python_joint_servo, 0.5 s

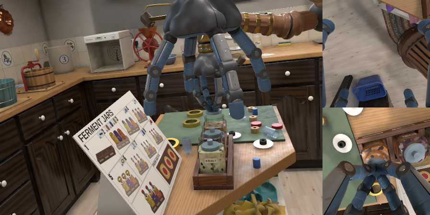R joints 3 -2 3 103 0 -102 -12, 523 -290 178, 0 0 -100, 100 9 0, 11, tips 0 -15 179, 15 0 179, 0 15 179, -15 0 179. L joints -12 27 10 89 -5 -116 90, 711 192 345, 0 0 -100, 0 -100 0, 195, tips 0 110 179, 110 0 179, 0 -110 179, -110 0 179. Torso joints 690. Base. Camera 912 736 491, -19 -94 -26, -96 24 -14
right.servo_j([0.058, -0.029, 0.052, 1.805, 0.003, -1.773, -0.203])
right.gripper.move(0.011)
right.move_thumb(0.000, -0.015, 0.179)
right.move_index(0.015, 0.000, 0.179)
right.move_middle(0.000, 0.015, 0.179)
right.move_ring(-0.015, 0.000, 0.179)
left.servo_j([-0.207, 0.474, 0.180, 1.553, -0.092, -2.017, 1.578])
left.gripper.move(0.195)
left.move_thumb(0.000, 0.110, 0.179)
left.move_index(0.110, 0.000, 0.179)
left.move_middle(0.000, -0.110, 0.179)
left.move_ring(-0.110, 0.000, 0.179)
torso.move(0.690)
base.move(0.000, 0.000, 0.000)

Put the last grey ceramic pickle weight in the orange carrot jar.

right.servo_j([0.058, -0.033, 0.052, 1.780, 0.005, -1.745, -0.211])
right.gripper.move(0.000)
right.move_thumb(0.000, -0.010, 0.176)
right.move_index(0.007, 0.000, 0.175)
right.move_middle(0.001, 0.008, 0.175)
right.move_ring(-0.006, 0.001, 0.174)
base.move(0.000, 0.000, 0.001)
